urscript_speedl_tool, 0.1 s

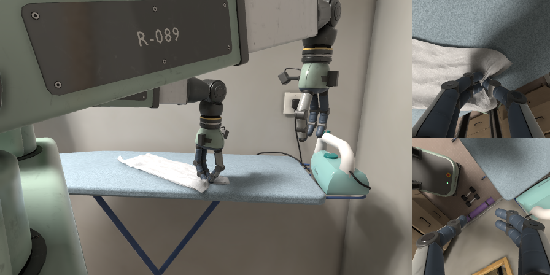R 229 119 596, -1 100 0, 65 0 76, 50, tips 0 -34 145, 12 33 146, -12 33 147. L 9 284 749, -3 100 3, 75 4 -66, 0, tips 0 10 147, 12 -4 148, -12 -4 147. Camera 1182, 0 22 98, 100 -1 0

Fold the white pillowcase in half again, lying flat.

speedl(in_tool([0.000, 0.000, 0.000, 0.00, 0.00, 0.00]), a=5) # right
rq_move(154) # right
set_thumb([0.000, 0.000, 0.000]) # right
set_index([0.000, 0.000, 0.000]) # right
set_middle([0.000, 0.000, 0.000]) # right
speedl(in_tool([0.000, 0.000, 0.000, 0.00, 0.00, 0.00]), a=5) # left
rq_move(255) # left
set_thumb([0.000, -0.040, -0.036]) # left
set_index([0.000, 0.032, -0.026]) # left
set_middle([0.000, 0.035, -0.021]) # left
